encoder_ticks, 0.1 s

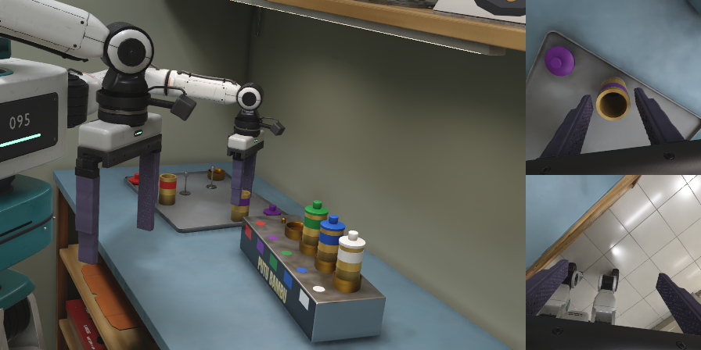R joints 149 19 -135 98 -36 74 -133, 424 -121 260, 0 0 -100, 0 -100 0, 128. L joints 87 103 -90 86 91 -87 -16, 280 655 69, 0 0 -100, 2 -100 0, 61. Torso joints 376. Base. Camera 911 -870 637, -34 89 -29, 92 38 9
3740,2263,511,3160,1640,2887,538,128,3033,3219,1027,3025,3081,1056,1868,61,376,0,0,2048

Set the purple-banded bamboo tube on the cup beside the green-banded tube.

3740,2263,511,3160,1640,2887,538,128,3031,3218,1025,3022,3082,1060,1866,34,376,0,0,2048
